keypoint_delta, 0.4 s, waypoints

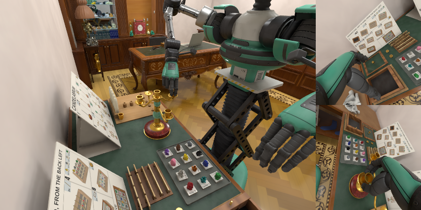R 76 357 692, 0 100 1, -8 1 -100, 28, tips 15 25 125, 23 69 126, 6 69 126, -10 40 64, -21 39 58. L 264 265 242, 0 100 -1, 91 0 41, 96, tips 15 12 123, 21 -106 124, 4 -106 125, -13 -107 122, -28 -104 102. Base. Camera 579, 0 53 85, 100 0 0

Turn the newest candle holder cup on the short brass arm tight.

R499500499479499494519499509t500500500i500500500m500500500r500500502l500500501 L499500500
